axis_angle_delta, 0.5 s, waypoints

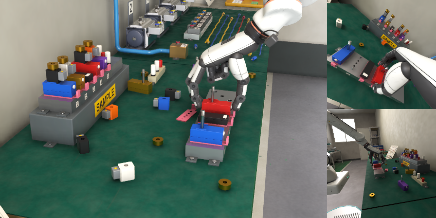R 490 118 68, 0 -2 -100, 100 2 0, 76, tips 22 19 176, 34 116 178, 10 116 178, -14 61 79, -31 60 72. Base. Camera 350 1157 517, 24 -88 -41, -96 -27 2

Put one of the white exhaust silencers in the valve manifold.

position: -0.1 0.0 2.8; rotation: -0.46 0.86 -0.20 0.1; gripper: 8.2; thumb: 0.0 -0.4 0.0; index: 0.0 0.2 0.0; middle: -0.1 0.2 0.0; ring: 0.0 -0.2 0.6; little: 0.0 -0.2 0.5
base: 0.0 0.0 0.0
